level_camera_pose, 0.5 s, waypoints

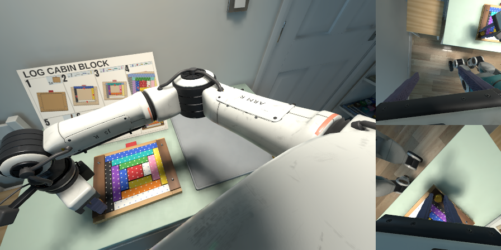R -253 479 140, 0 100 0, -82 0 58, 34. L -439 216 -149, 0 100 0, 82 0 57, 128. Base. Head -34 48. Camera 523, 0 74 67, 100 0 0
R437620285500600500418500558034 L390554213500600500582500557128 B500500500 E500500

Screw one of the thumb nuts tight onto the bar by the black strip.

R437620285500600500409500459034
